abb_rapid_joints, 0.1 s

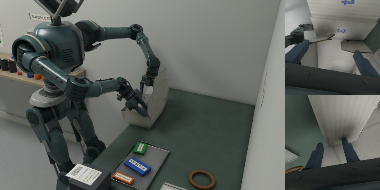R joints 75 13 -103 97 32 -59 100, 496 71 899, 58 31 -75, -16 95 26, 43. L joints 89 56 -113 102 87 -70 -51, 426 291 885, -6 1 -100, 99 -11 -6, 104. Torso joints 444. Base. Camera 984 -1062 1592, -37 82 -44, 91 42 3
T_ROB_R: MoveAbsJ [74.9,13.1,-103.1,96.6,31.9,-59.4,99.5], vmax, fine, tool0;
T_ROB_R: g_MoveTo 43.0;
T_ROB_L: MoveAbsJ [89.5,56.4,-112.8,101.8,87.3,-70.1,-50.8], vmax, fine, tool0;
T_ROB_L: g_MoveTo 104.3;
Set_torso [443.5];
Set_base [0.0,0.0,0.0];

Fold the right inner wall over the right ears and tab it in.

T_ROB_R: MoveAbsJ [74.9,12.7,-103.2,95.7,32.5,-59.1,99.0], vmax, fine, tool0;
T_ROB_L: MoveAbsJ [89.4,54.5,-115.2,98.7,88.7,-68.4,-51.3], vmax, fine, tool0;
T_ROB_L: g_MoveTo 90.5;
Set_torso [442.4];
